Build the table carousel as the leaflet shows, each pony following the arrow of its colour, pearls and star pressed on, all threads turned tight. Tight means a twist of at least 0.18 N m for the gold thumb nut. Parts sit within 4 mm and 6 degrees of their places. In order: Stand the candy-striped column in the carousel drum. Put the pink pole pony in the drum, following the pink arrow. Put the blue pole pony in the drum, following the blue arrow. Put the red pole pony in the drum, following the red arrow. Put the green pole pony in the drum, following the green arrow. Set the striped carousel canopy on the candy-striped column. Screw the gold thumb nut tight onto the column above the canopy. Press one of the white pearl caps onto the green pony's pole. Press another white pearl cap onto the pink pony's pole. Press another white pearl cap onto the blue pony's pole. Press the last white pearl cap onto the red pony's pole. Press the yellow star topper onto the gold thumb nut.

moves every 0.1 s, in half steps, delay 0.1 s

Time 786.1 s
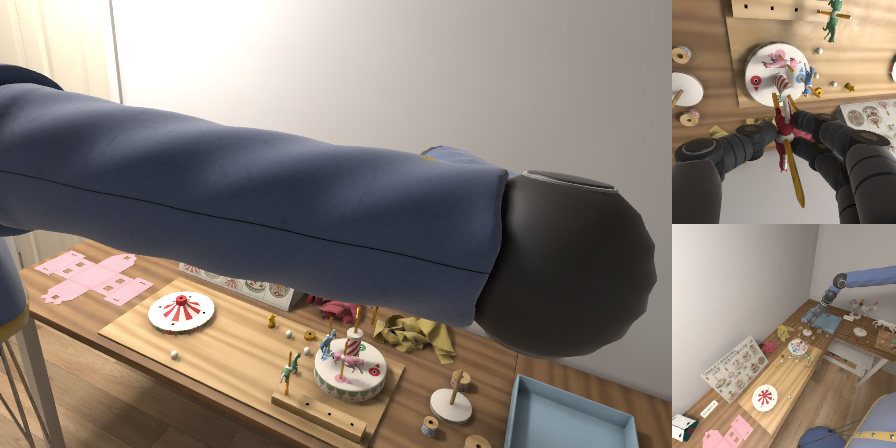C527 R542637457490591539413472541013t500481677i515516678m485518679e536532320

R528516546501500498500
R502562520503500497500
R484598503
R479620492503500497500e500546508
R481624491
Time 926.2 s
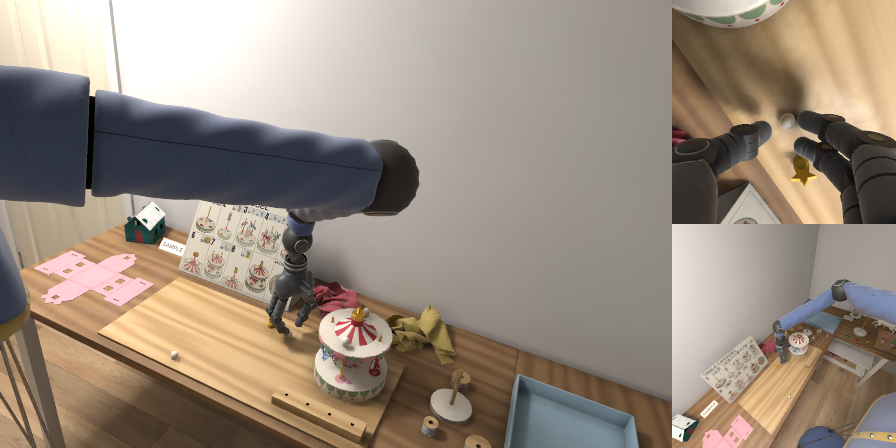C527 R490708504500600500415499447024t500476677i515523678m485522678e521564418

R497522497
R498512499
hold
hold
Rt500504500i500495500m500496500
Rt500505500m500495500
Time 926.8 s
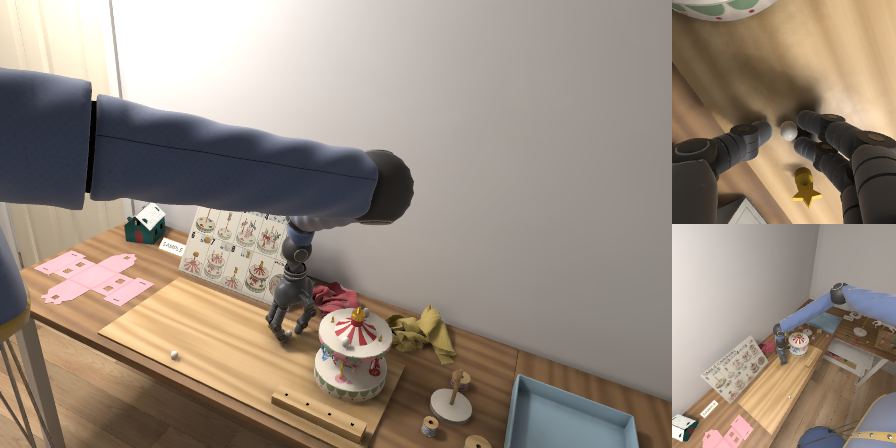C527 R490712504500600500415500447024t500476677i515523678m485522678e521567418

Rt500505500i500494500m500495500
Rt500505500i500494500m500495500
Rt500505500i500494500m500495500
Rt500505500i500494500m500495500
Rt500502500i500494500m500495500
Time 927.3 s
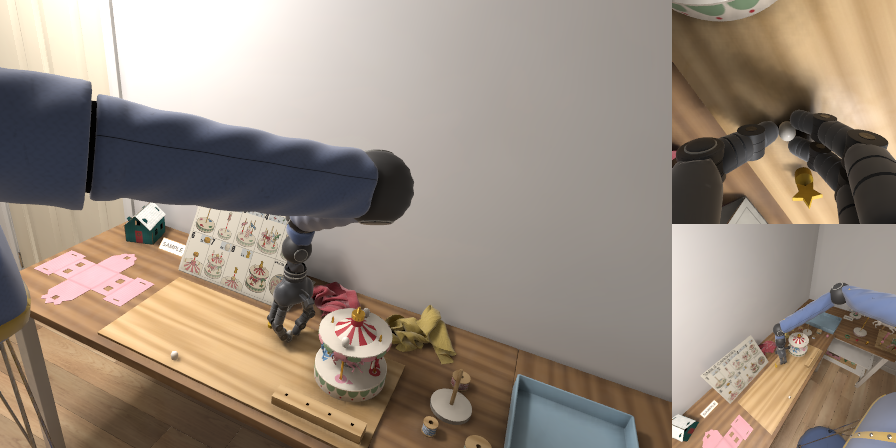C527 R490712504500600500415500447009t500483677i515515678m485515678e521566418

Ri500498499m500499499
Rt500505498i500497498m500498499
Rt500508497i500495497m500496498
Rt500507497
Rm500495498
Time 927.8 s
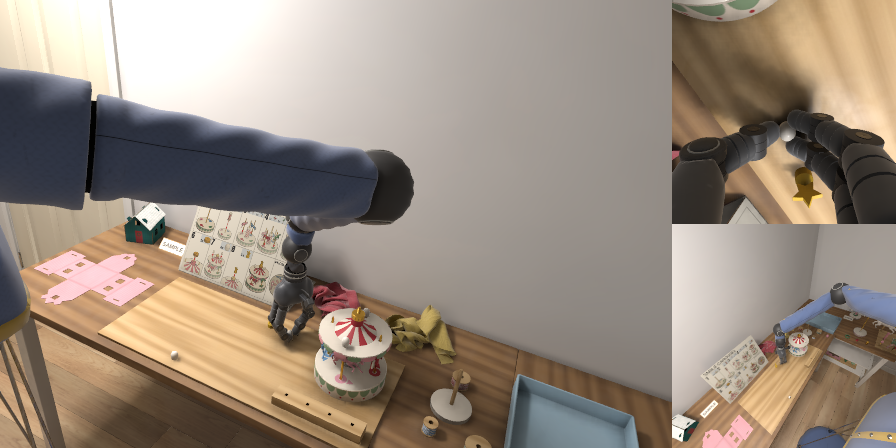C527 R490712504500600500415500447005t500485677i515512678m485513678e521567418

hold
hold
R496476501
R498454499
R507424494500498500500e518452484
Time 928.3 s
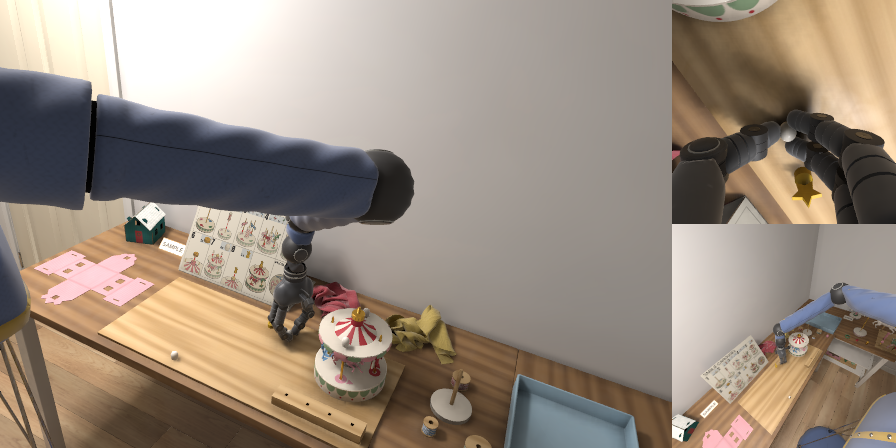C527 R490709504500600500415500447004t500486676i515512678m485512678e522564417

R516406483500494500500e525436474
R528392475500492500500e530428462
R539392463498492501500
R549396456498490501500
R557404452498490501500
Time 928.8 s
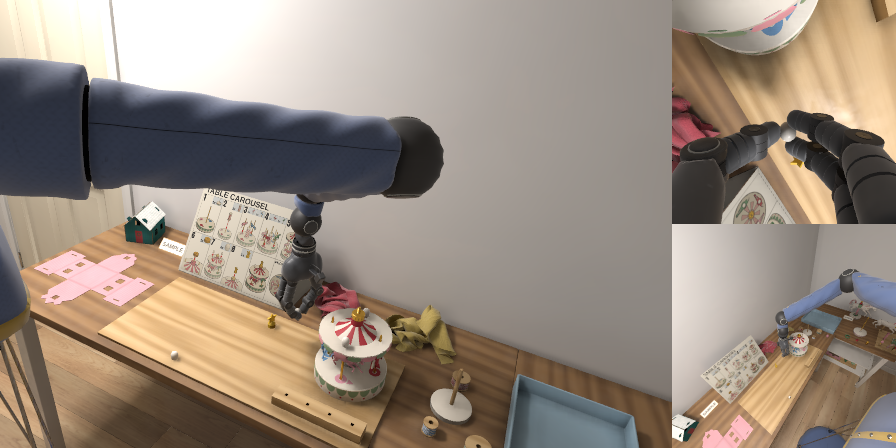C527 R496687499500600501418500443004t500486676i515512678m485512678e528549408

R563410446498490501500
R564420443498492501500e526444427
R559442447
R550466458500498500500
R528496475
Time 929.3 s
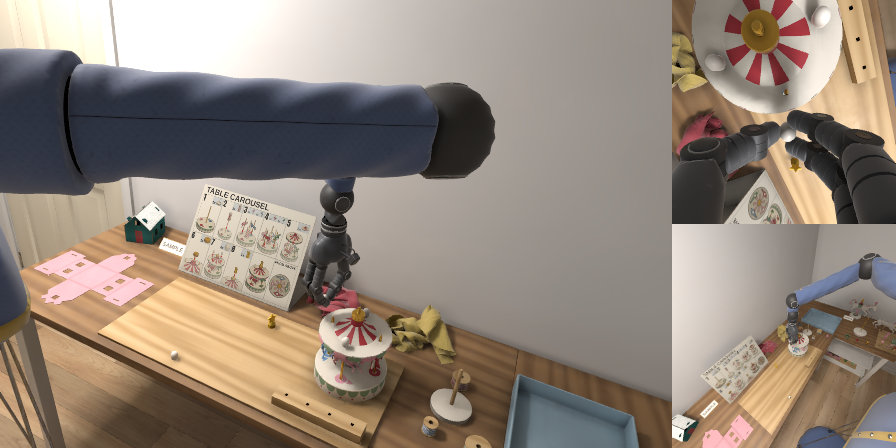C527 R512666485500600501422500437004t500486676i515512678m485512678e536534389

R508516491
R498518499498500499500
R496508501
hold
R498498499
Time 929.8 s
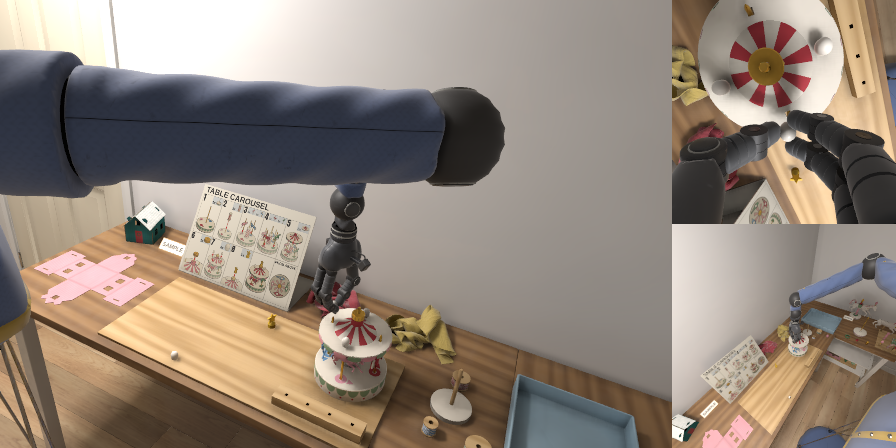C527 R516668482500600500423500436004t500486676i515512678m485512678e536535386

hold
R498498499
R498500499
R499508496
R500516494
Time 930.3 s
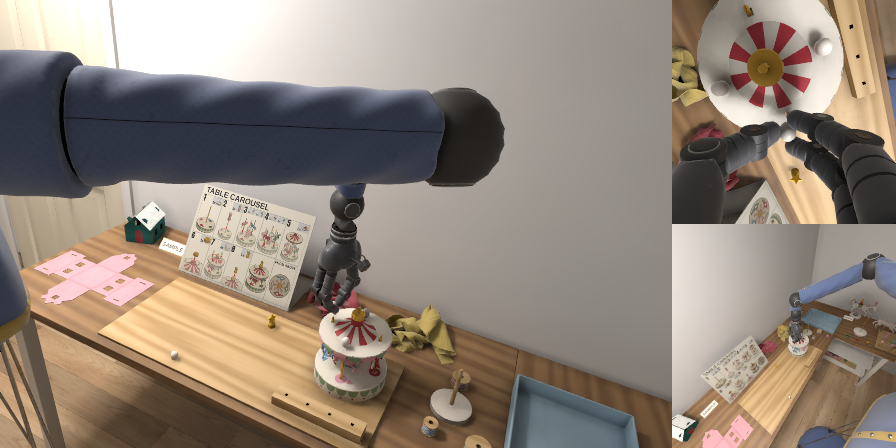C527 R516668481500600500423500436004t500486676i515512678m485512678e536535386

R500520494
R499522496
R498520499
R498518499
hold
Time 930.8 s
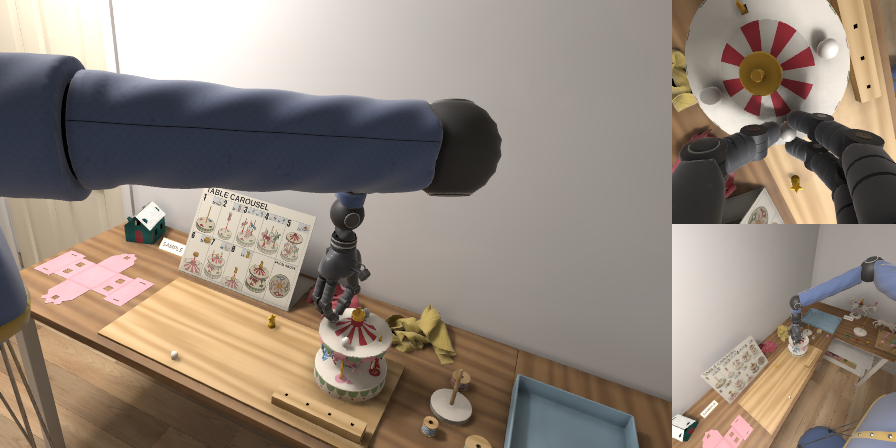C527 R517674480500600500423500436004t500486676i515512678m485512678e536539386

R496502499
hold
hold
Rt500504499i500496499m500497499
Rt500501500i500499500m500499500
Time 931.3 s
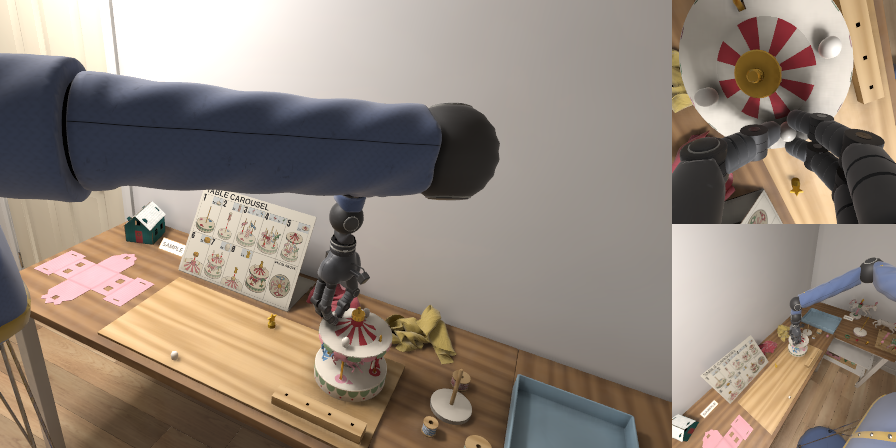C527 R517676480500600500423500436004t500486676i515512678m485512678e536540386

Rt500499500i500501500m500501500
Rt500498500i500502500m500502500
Rt500497500i500503500m500504500
Rt500497500i500504500
Rm500503500
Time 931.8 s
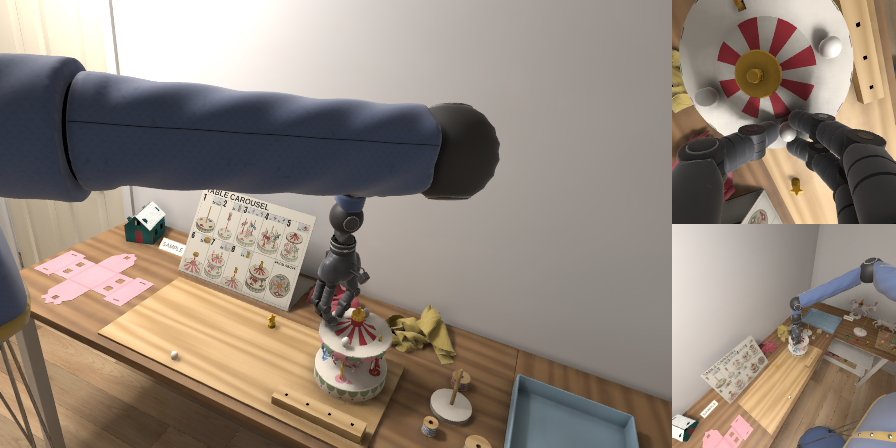C527 R517676480500600500423500436009t500483677i515515678m485514678e536540386

hold
R498494501
R498484501502500499500m500501500e501492498
R498474499503500497500t500505500i500495500m500496500e503482495
R493476498511500486500i500494500m500495500e504486480
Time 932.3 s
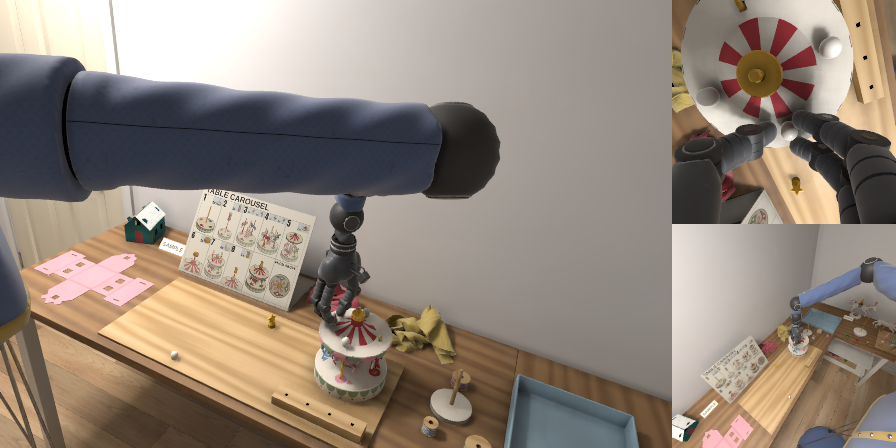C527 R517674480500600501423501436014t500481677i515517678m485517678e536537385

R491482497518500478500t500506500i500494500m500495500e508496464
R487490491523500472500t500506500i500494500m500495500
R489490491524500470500t500506500i500494500m500495500
R488492493520500475500m500495500
R491498497514500483500t500503499i500497499m500498499
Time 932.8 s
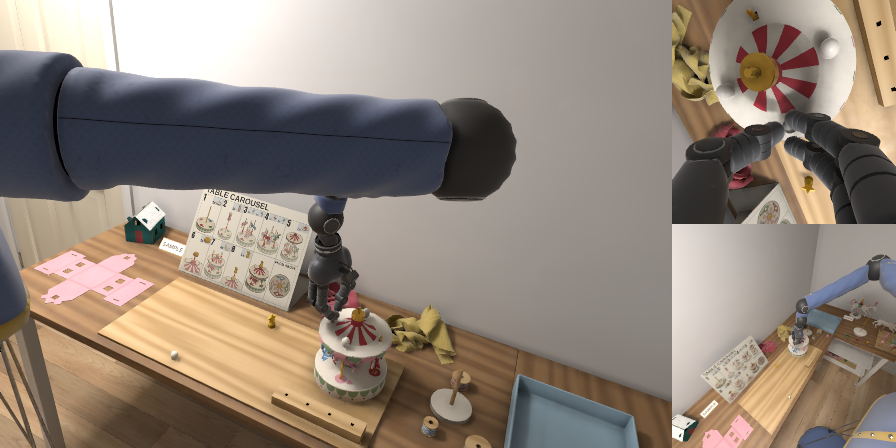C527 R516671480519597516425525438000t500490677i515509679m485510678e538537378

R494498500t500506498i500495498m500496499
Rt500508496i500493497m500494498
Rt500511495i500491496m500492497
Rt500504498i500496498m500497499
Rt500499500i500499500m500501500
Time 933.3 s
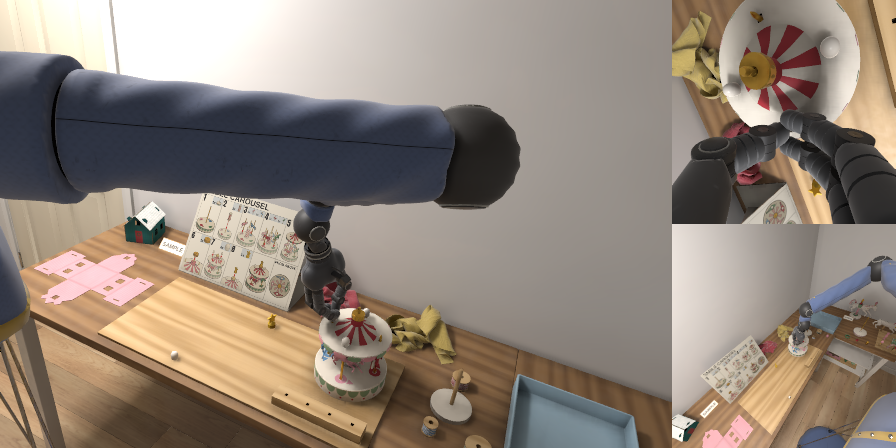C527 R515671479526594522427534440000t500494676i515506678m485506677e538538376

Ri500499500
Rt500501500i500499500
Rm500499500
hold
R496498501i500499499m500499500
R496502501t500501500m500499500
R498508501m500500499
R498512499i500499500m500500499
R498514499t500503498i500497499m500499499
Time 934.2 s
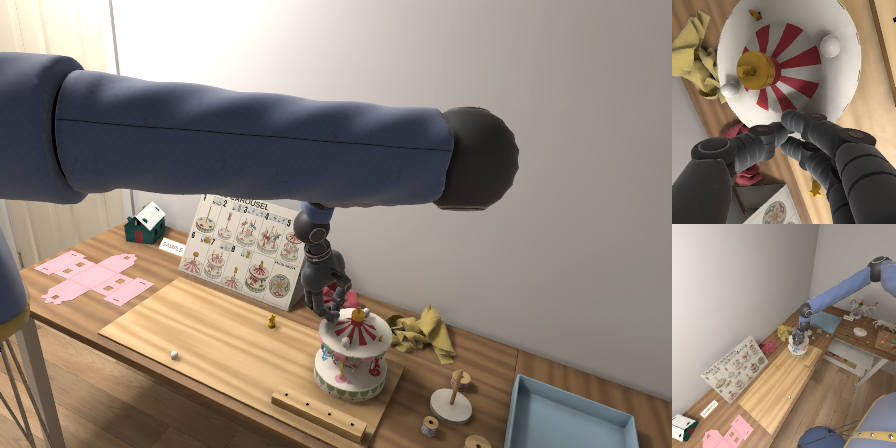C527 R515672479526594522427534440000t500493677i515506678m485507677e538539376

R496518499t500505498i500496499m500497499
R496524499
R495528497
R495534497
hold
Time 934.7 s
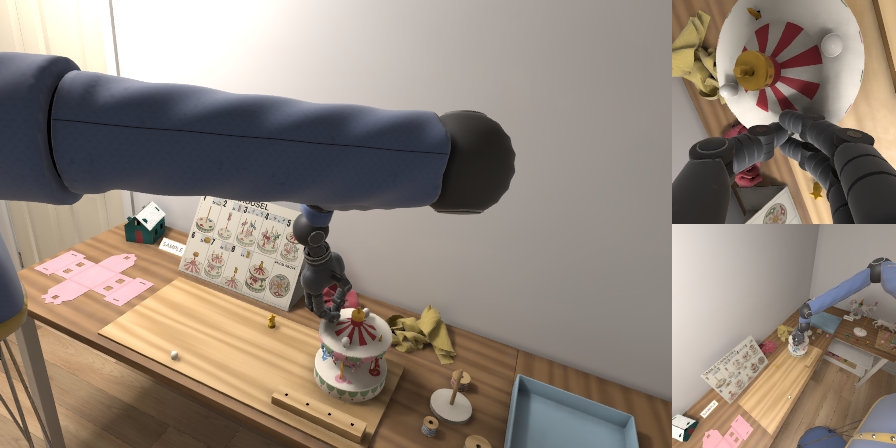C527 R516673480527594522428535441000t500492676i515504677m485506677e538540377

hold
R494530495t500505499
R494516495t500503499i500501500m500501500e501504498
R494500495t500495501i500509501m500508501e501492498
R496490499497498509500t500486501i500516501m500514501e502494487
R498482501496498520500t500484501i500517501m500515501e506494471
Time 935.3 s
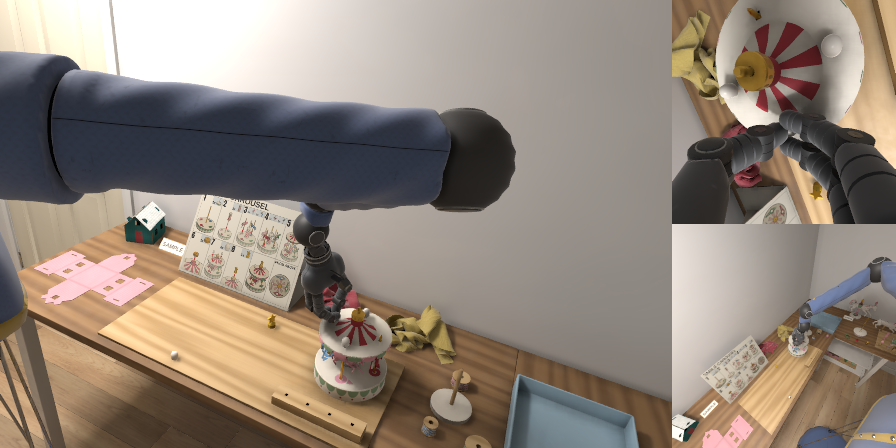C527 R516673479526594522427534440000t500490676i515506676m485510677e538539376

R501480504493498533500t500488501i500516502e505492469
R504486505490498545500i500507500
R506496507488496552500t500498500i500502500
R507500510488496552500
R507504510490496549500
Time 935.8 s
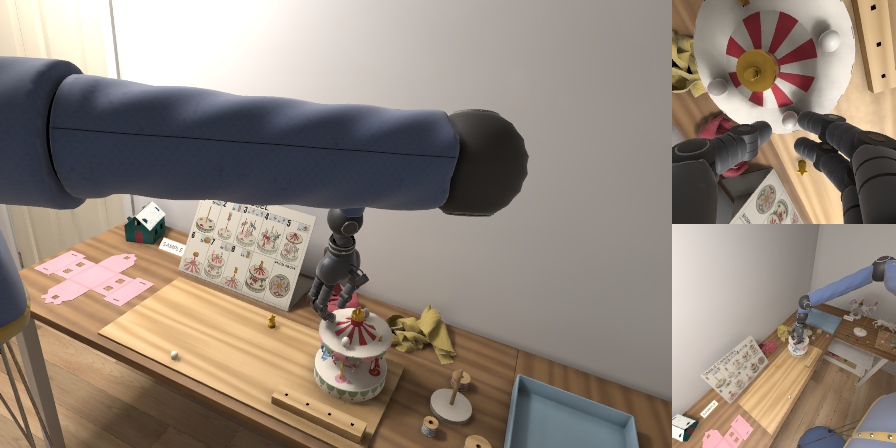C527 R516671480496599515423507437024t500476677i515523678m485522678e539538372

R505506509491496547500
R502510501494498535500
R500512500496498520500
R498518499498498509500
R496520501t500504500i500497500m500496500
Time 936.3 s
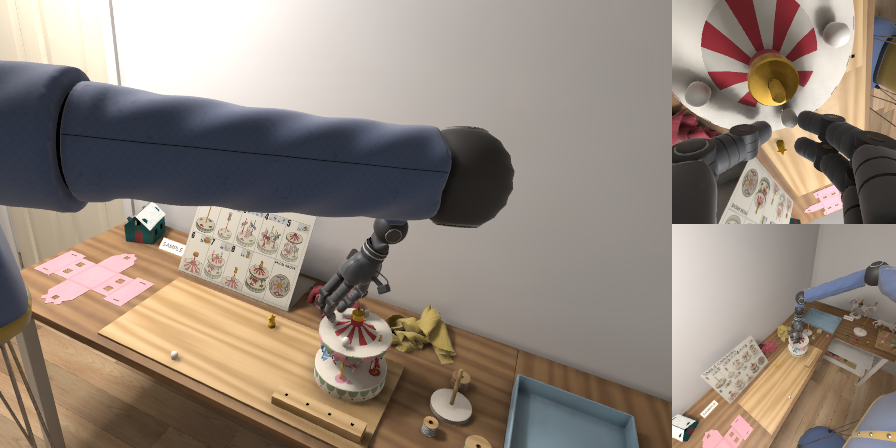C527 R517673482462592507428475435024t500476676i515523678m485522678e538544377

R498514499i500496500m500495500
Rt500503501i500501500
Rt500503501i500501500m500495500
Rt500503501m500495500
Rt500503501m500495500
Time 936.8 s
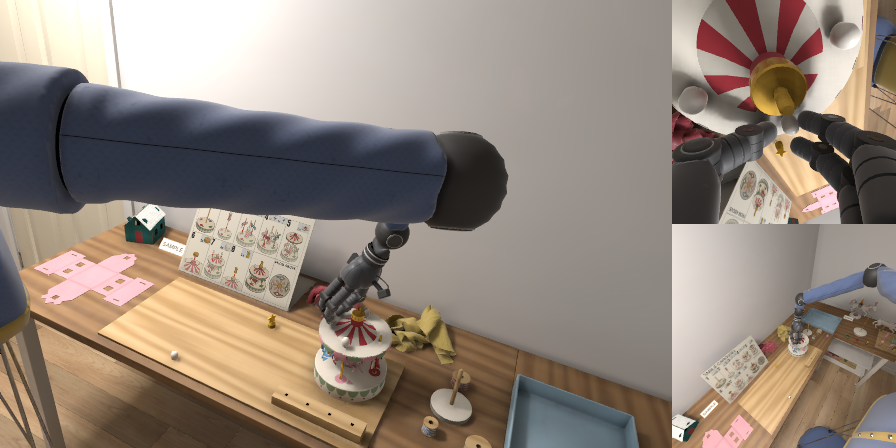C527 R517676482461592507429475435016t500482676i515524678m485517678e538546378

Rt500503501m500495500
Rt500503501m500495500
Rt500504501m500495500
Rt500504501m500495500
Rt500500499i500498500m500499500
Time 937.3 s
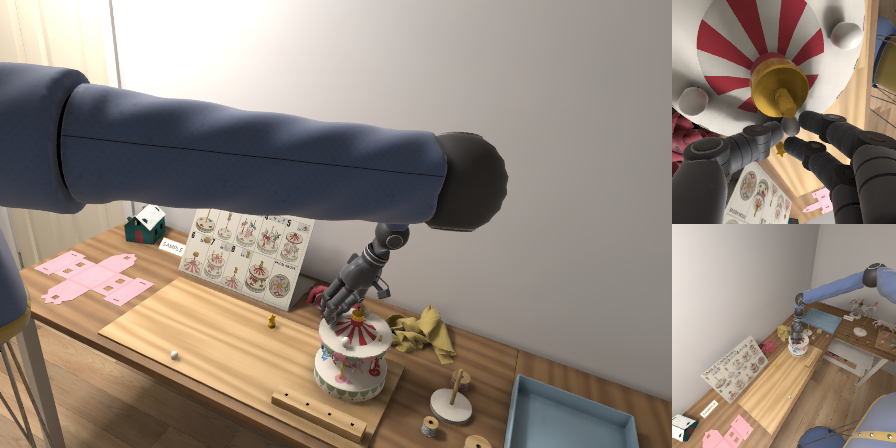C527 R517676482461592507429475435006t500489676i515524678m485510678e538546378

Rt500500499i500496499m500500499
R496500499t500502499i500494499m500498499
R496490499i500495499
R496478499e501490504
R498472499e500484500
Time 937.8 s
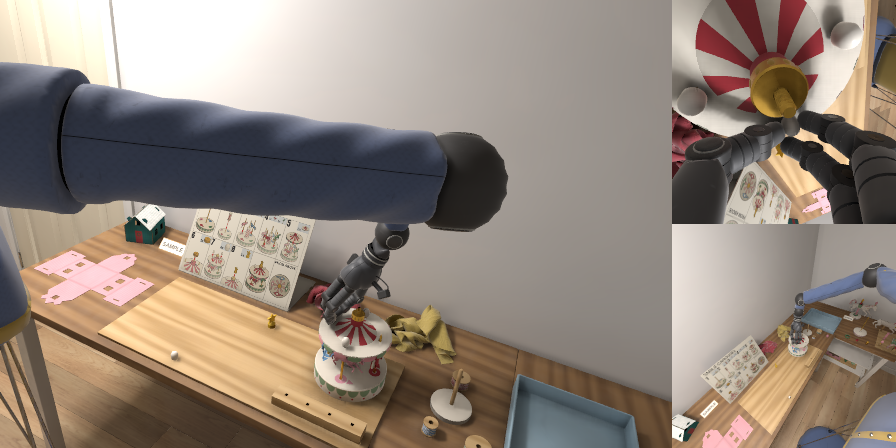C527 R517675482461592507428474435002t500490676i515523678m485506677e538545377

R498472501
R496482501
R496492499
hold
hold
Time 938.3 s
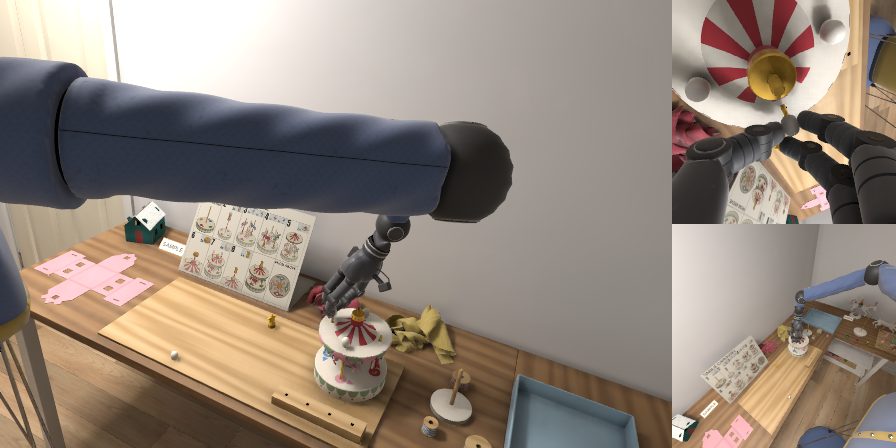C527 R517671482461592507428475435002t500490676i515523678m485506677e538543377

hold
R498508501500502500500t500504499i500496499m500499500
R498518499500504500500t500505498i500495498m500498499
R498524499500504500500t500505498i500494498
R498520501500504500500t500504498i500495499
R496512501t500501500i500498500m500499500
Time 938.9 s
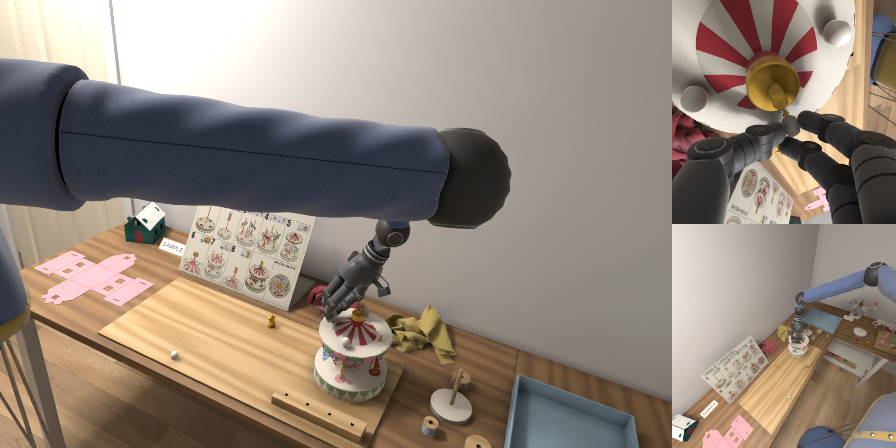C527 R517675482461592508427474436001t500491676i515523678m485505677e538545377

R496504499t500499500i500501500m500501500
Rt500497501i500502500m500503501
Rt500495500i500503499m500504500
Rt500494501i500504500m500505500
Rt500483501i500508500m500514500
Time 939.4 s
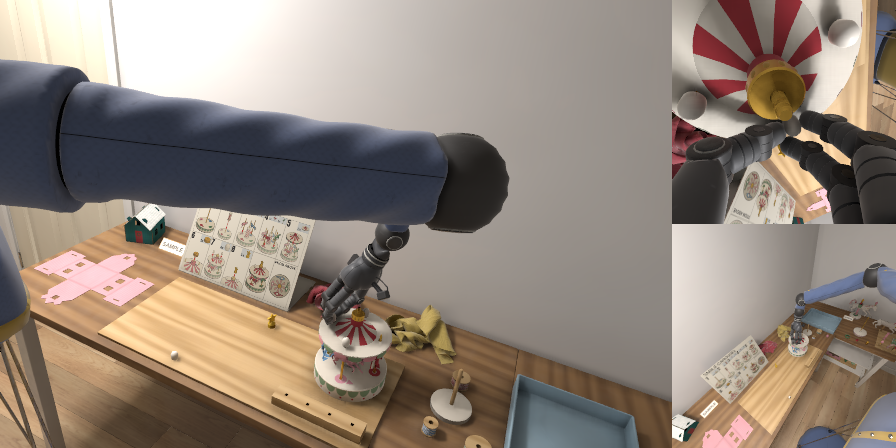C527 R517676482461592508427474437004t500490675i515525678m485508677e538546377

Rt500481502i500506500m500513501
Rt500481502i500501500
Rt500484503i500496500
R498498499t500485503i500494500m500502500
R498482499i500493499
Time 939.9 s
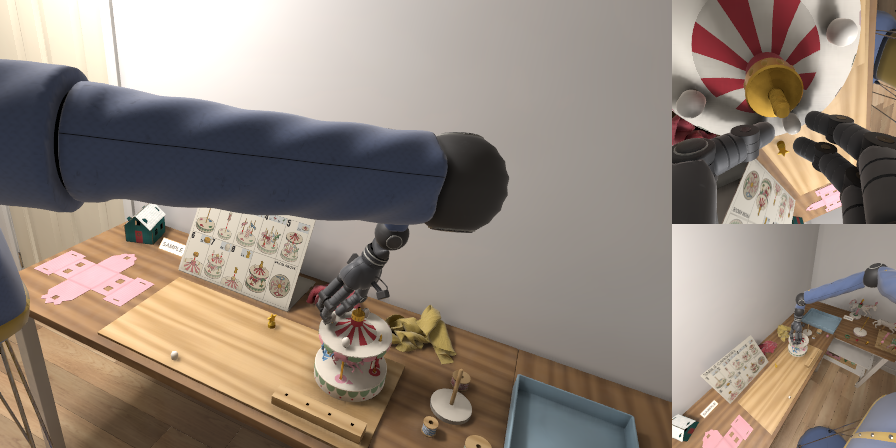C527 R517676482461592508427474437025t500478674i515530678m485521678e538546377

R492464500t500488503
R464454498501496498500t500498502i500496500
R430458496503494495500t500508500
R396474494503486491500t500510499e501486502
R375490494505478488500e498490520
